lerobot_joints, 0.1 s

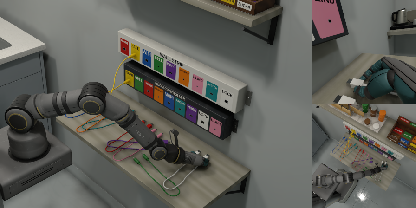R joints 53 63 9 79 -22 -25 73, 559 -412 11, 81 13 -57, 16 -99 0, 6, tips 13 27 105, 13 53 105, 6 37 62. Torso joints 574. Base. Camera -531 -1205 1139, 60 58 -55, 71 -70 3
{"j1.pos": 52.5, "j2.pos": 63.5, "j3.pos": 9.4, "j4.pos": 79.4, "j5.pos": -21.9, "j6.pos": -24.8, "j7.pos": 72.8, "grip.pos": 7, "thumb_x.pos": 12.7, "thumb_y.pos": 26.8, "thumb_z.pos": 104.8, "index_x.pos": 12.7, "index_y.pos": 53.3, "index_z.pos": 105.4, "middle_x.pos": 5.7, "middle_y.pos": 37.0, "middle_z.pos": 61.8, "t1.pos": 573.5, "forward.pos": 0.0, "left.pos": 0.0, "turn_left.pos": 0.0}

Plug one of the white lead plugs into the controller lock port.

{"j1.pos": 52.5, "j2.pos": 63.5, "j3.pos": 9.4, "j4.pos": 79.4, "j5.pos": -21.9, "j6.pos": -24.8, "j7.pos": 72.8, "grip.pos": 0, "thumb_x.pos": 12.7, "thumb_y.pos": 31.2, "thumb_z.pos": 104.6, "index_x.pos": 12.8, "index_y.pos": 48.8, "index_z.pos": 105.2, "middle_x.pos": 5.7, "middle_y.pos": 37.1, "middle_z.pos": 61.9, "t1.pos": 573.5, "forward.pos": 0.2, "left.pos": 0.0, "turn_left.pos": 0.0}
